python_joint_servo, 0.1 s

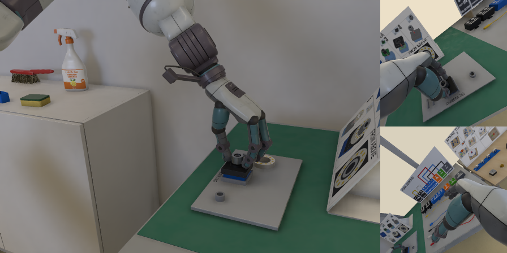R joints 82 29 -16 121 70 -86 94, 700 -40 282, -9 93 -36, 93 -5 -36, 119, tips 21 -14 152, 30 130 154, 6 130 155. L joints 57 129 -54 126 66 -21 61, 479 634 64, 0 0 -100, -94 -35 0, 27, tips 21 -34 153, 33 -82 154, 9 -82 154. Torso joints 291. Camera 943 123 406, -72 59 -37, 64 76 -4
right.servo_j([1.425, 0.511, -0.271, 2.109, 1.216, -1.504, 1.637])
right.gripper.move(0.119)
right.move_thumb(0.021, -0.014, 0.152)
right.move_index(0.030, 0.130, 0.154)
right.move_middle(0.006, 0.130, 0.155)
left.servo_j([0.999, 2.244, -0.938, 2.200, 1.154, -0.372, 1.062])
left.gripper.move(0.027)
left.move_thumb(0.021, -0.034, 0.153)
left.move_index(0.033, -0.082, 0.154)
left.move_middle(0.009, -0.082, 0.154)
torso.move(0.291)

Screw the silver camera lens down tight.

right.servo_j([1.426, 0.511, -0.272, 2.109, 1.216, -1.505, 1.638])
left.servo_j([1.052, 2.214, -0.942, 2.220, 1.087, -0.483, 1.188])
left.gripper.move(0.028)
